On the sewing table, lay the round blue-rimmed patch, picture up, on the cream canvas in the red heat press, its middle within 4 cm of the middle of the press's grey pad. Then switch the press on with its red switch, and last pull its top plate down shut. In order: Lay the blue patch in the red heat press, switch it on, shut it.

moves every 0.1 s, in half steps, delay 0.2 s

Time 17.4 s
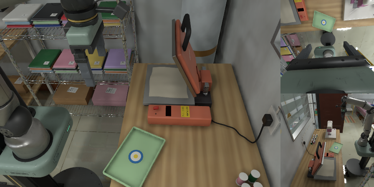C545 R467584356500600500490500401110e382554369

hold
R501512502
R502528501500500500470
R505552505
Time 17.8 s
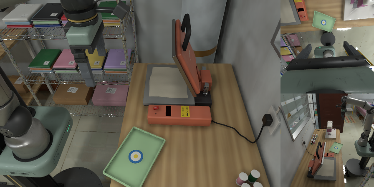C545 R467584356500600500490500401110e382554369

R508578506
R510594507
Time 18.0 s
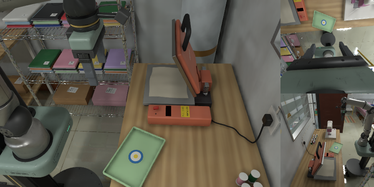C545 R468588357500600500490500401080e382554369

R510600507
R510600507
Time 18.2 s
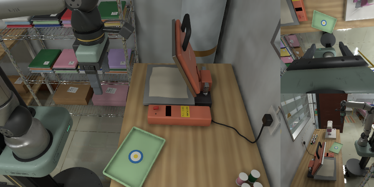C545 R469598357500600500490500401080e380554370

R508600508
R508600508
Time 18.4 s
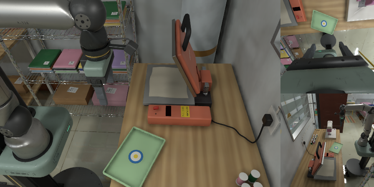C545 R470609358500600500490500401080e380554370

R510600507
R510600507
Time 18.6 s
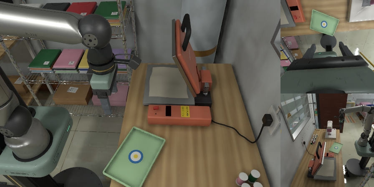C545 R471621359500600500490500401080e381554370

R510600507
R510600506
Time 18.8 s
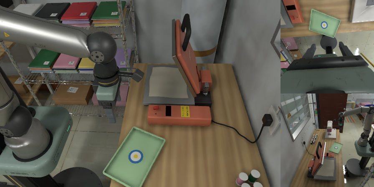C545 R472632360500600500490500401080e383554369

R510600506
R510600507
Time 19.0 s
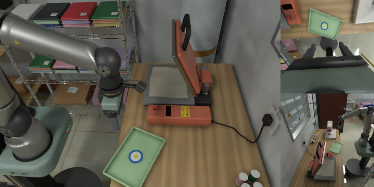C545 R473643361500600500490500401080e387554369

R510600507
R510600507
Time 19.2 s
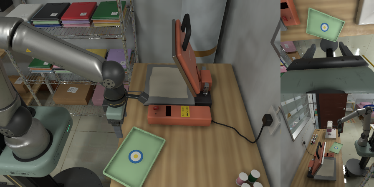C545 R474654361500600500490500401080e392555369

R510600507
R510600507
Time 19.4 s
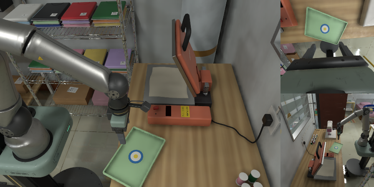C545 R475666362500600500490500401080e399557368

R508600508
R508598508
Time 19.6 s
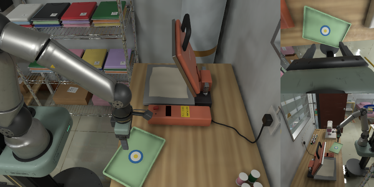C545 R477677363500600500490500401080e406559367

R510596507
R508586506
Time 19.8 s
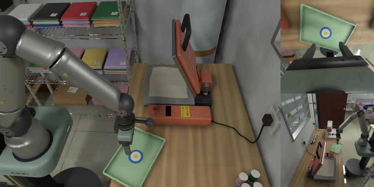C545 R478688364500600500490500401080e414562367

R507572504
R505552503
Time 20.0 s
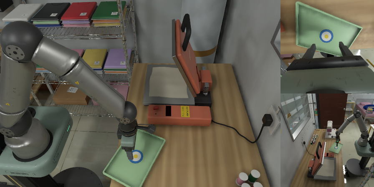C545 R479699365500600500490500401080e423567367

R503534503
R501518502
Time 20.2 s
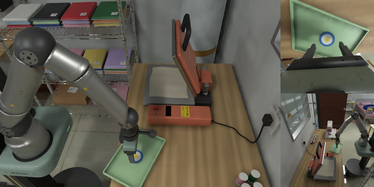C545 R479706365500600500490500401080e429571367

hold
hold
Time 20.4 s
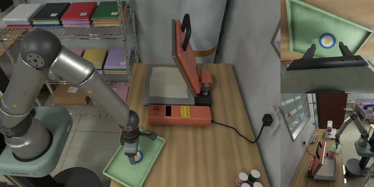C545 R480709366500600500490500401080e432573367

hold
R500500500
R500502500
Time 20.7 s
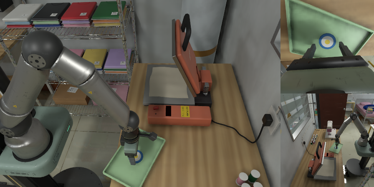C545 R480710366500600500490500401080e433574367

R502506499
R504508499
R502510499
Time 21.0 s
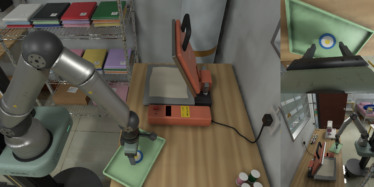C545 R480710366500600500490500401080e433574367

R502512499
R502512499
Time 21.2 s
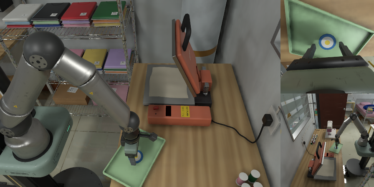C545 R480711365500600500490500401080e434574367

R502510499
R502510499
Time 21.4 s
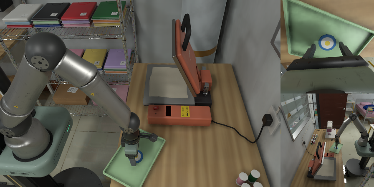C545 R480712365500600500490500401080e435575366

R500510500
R500512500
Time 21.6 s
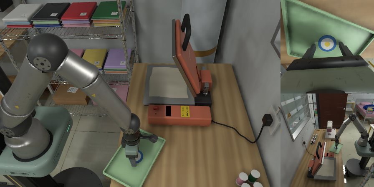C545 R480713365500600500490500401080e435576366

R500512500
R500500500
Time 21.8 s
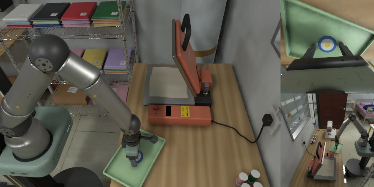C545 R481714365500600500490500401080e436577366

hold
hold
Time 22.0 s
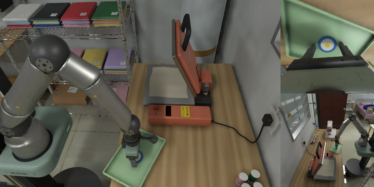C545 R481715365500600500490500401080e437577366

hold
hold
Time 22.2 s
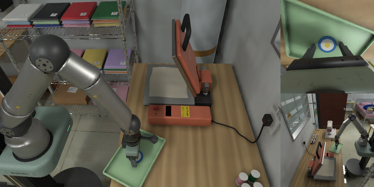C545 R481715365500600500490500401080e436577366

hold
R500500500500500500480
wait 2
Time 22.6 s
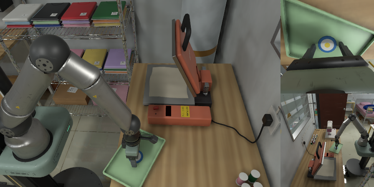C545 R481715365500600500490500401080e436577366

hold
R500496500
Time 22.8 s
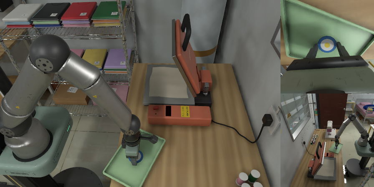C545 R480715365500600500490500401064e436577366

R500484500
R500468500
R500452500
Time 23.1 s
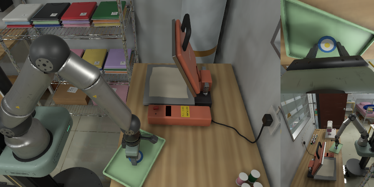C545 R481714365500600500490500401064e436577366

R500452500
R500474500
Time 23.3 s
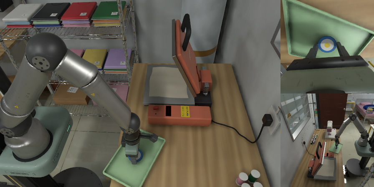C545 R481711365500600500490500401064e434575366

hold
hold
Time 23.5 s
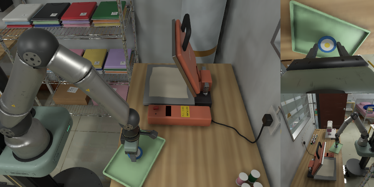C545 R480705365500600500490500401064e430571367

R500500500
R500498500
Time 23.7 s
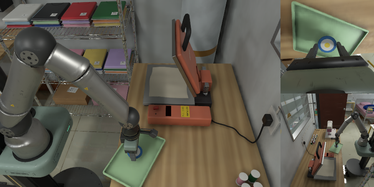C545 R480705365500600500490500401064e429571367

R504486507
R509470518499500498500
R522452540499500496500
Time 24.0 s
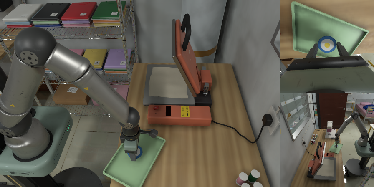C545 R481704365500600500490500401064e429571367

R531440560500500494500
R538444576500500494500
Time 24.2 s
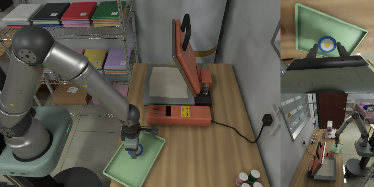C545 R481701367501600500490500401064e427570368

R543456587500500494500
R546468595498500494500
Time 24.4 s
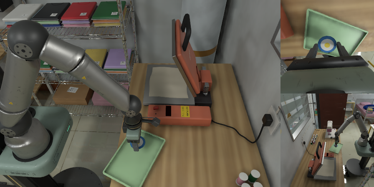C545 R485695374503600500490500401064e424567371

R544476598498500494500
R543484600500500492500
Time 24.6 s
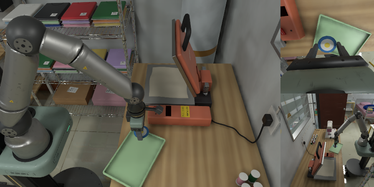C545 R490689383505600500490500401064e423567375

R543492600500500492500
R541494601500500492500
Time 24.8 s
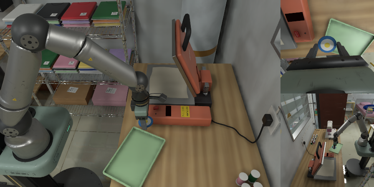C545 R495687394507600499490499401064e424568380

R539496601500500494500
R536500604500500494500
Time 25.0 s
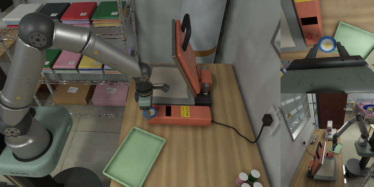C545 R499685405510599498489500401064e426570385

R534502605500500494500
R534504605
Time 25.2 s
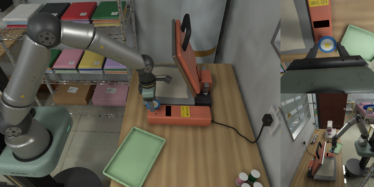C545 R504685417513599498489500401064e428573391

R531506603
R531512603
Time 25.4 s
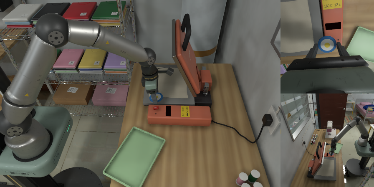C545 R508685428515599498489500401064e431577397

R531516603
R532524597
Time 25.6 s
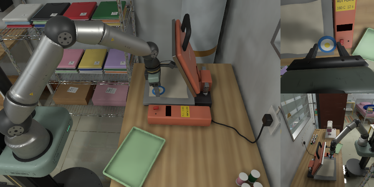C545 R511686440515599498489500401064e434582403

R533532586
R531538566
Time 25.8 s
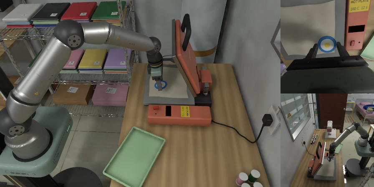C545 R515687451515599498489500401064e437589410

R526540547
R520532528
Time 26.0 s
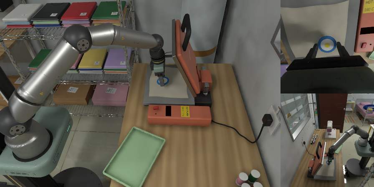C545 R518691461515599498489500401064e441597416

R513524515
R506512507
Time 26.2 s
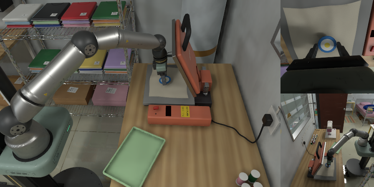C545 R521695466515599498489500401064e443605419

R502504501
hold
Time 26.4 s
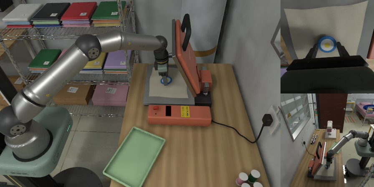C545 R523698468515599498489500401064e445608420

hold
R500500500500500500514
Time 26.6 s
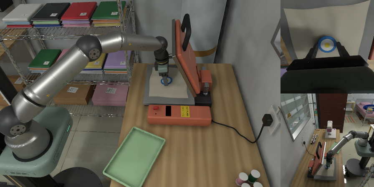C545 R523699469515599498489500401064e445609421

hold
R500498500
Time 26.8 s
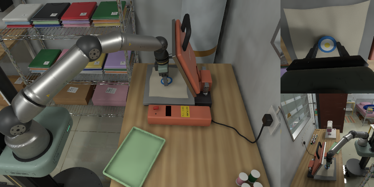C545 R523699468515599498489500401067e445609420

R495486497
R492468492500500500460
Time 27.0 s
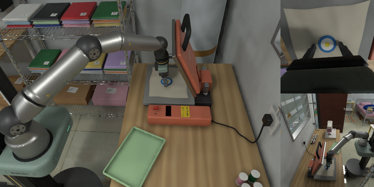C545 R523699468515599498489500401078e445609420

R481454468500500500460
R468452438500500500460
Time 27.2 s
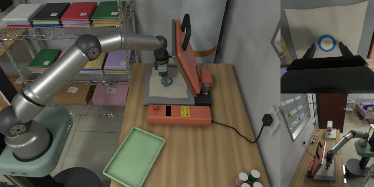C545 R523696468515599499489500401077e444608420

R463460415500500500462
R465478404
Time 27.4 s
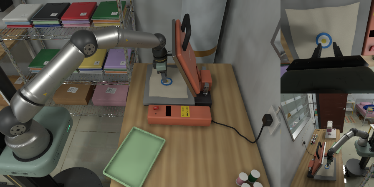C545 R520691464516599499489500401025e442602418

R467492399
R467498397
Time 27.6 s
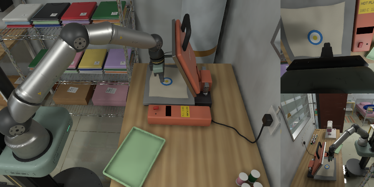C545 R516687454516599499489500401000e438592412

R472506402
R480512408
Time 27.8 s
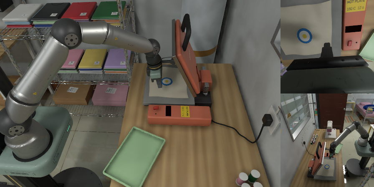C545 R512687442516599499489500401000e435585406

R491522426
R501530446
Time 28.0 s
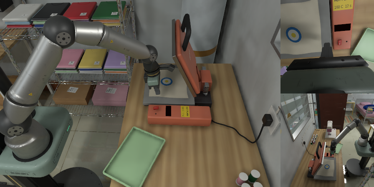C545 R509688432516599499489500401000e433580401

R508530469
R508522485
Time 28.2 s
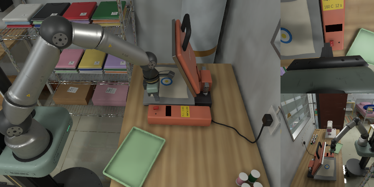C545 R509690424516599499489500401000e433578397

R505512496
hold
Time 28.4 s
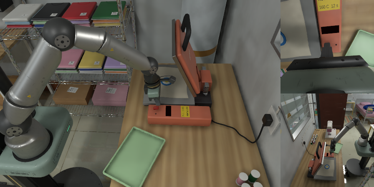C545 R509694421515599499489500401000e434579395

hold
hold
